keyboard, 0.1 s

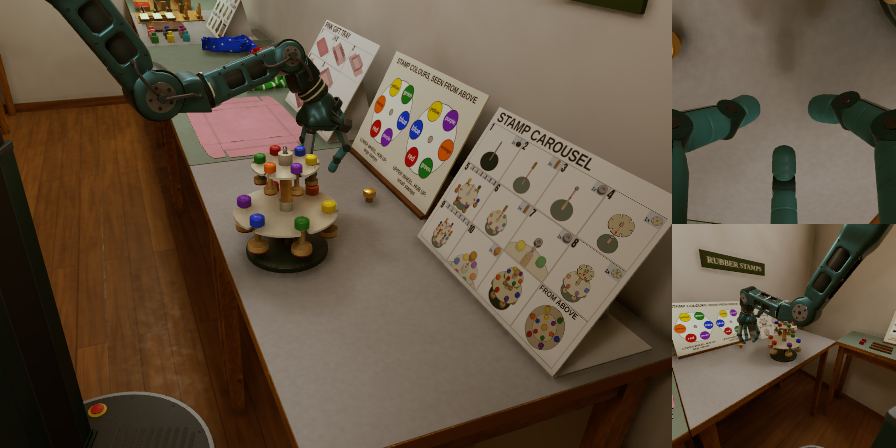R -26 492 1125, -1 100 0, -99 -1 -10, 40, tips 0 -28 152, 25 14 153, -24 14 152. Base. Camera 1451, 1 49 87, 100 -2 0

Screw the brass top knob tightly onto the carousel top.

B 5 0 0.0
